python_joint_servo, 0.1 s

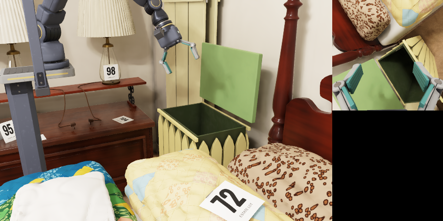R joints 55 32 21 102 130 -25 -50, 510 -359 1014, 29 -41 -86, -72 50 -48, 96. Camera 55 -1269 1218, 37 87 -33, 92 -40 -2
arm.servo_j([0.953, 0.566, 0.375, 1.781, 2.268, -0.441, -0.867])
arm.gripper.move(0.096)

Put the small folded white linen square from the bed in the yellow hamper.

arm.servo_j([0.926, 0.541, 0.218, 1.860, 2.266, -0.350, -0.807])
